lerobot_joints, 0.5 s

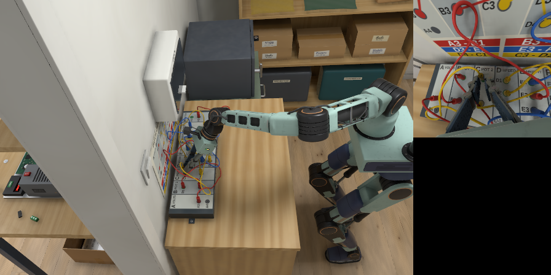R joints -41 73 -65 83 -76 -52 110, 755 108 853, 53 20 -82, 33 -95 -2, 12. Torso joints 333. Base. Camera 506 942 2005, 12 -65 -75, -99 -7 -10
{"j1.pos": -41.2, "j2.pos": 72.8, "j3.pos": -64.6, "j4.pos": 82.5, "j5.pos": -76.4, "j6.pos": -51.9, "j7.pos": 109.8, "grip.pos": 9, "t1.pos": 332.6, "forward.pos": 0.0, "left.pos": 0.0, "turn_left.pos": 0.0}

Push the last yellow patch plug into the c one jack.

{"j1.pos": -41.4, "j2.pos": 73.2, "j3.pos": -64.3, "j4.pos": 82.7, "j5.pos": -75.8, "j6.pos": -51.1, "j7.pos": 109.2, "grip.pos": 0, "t1.pos": 332.6, "forward.pos": 0.0, "left.pos": 0.1, "turn_left.pos": 0.0}
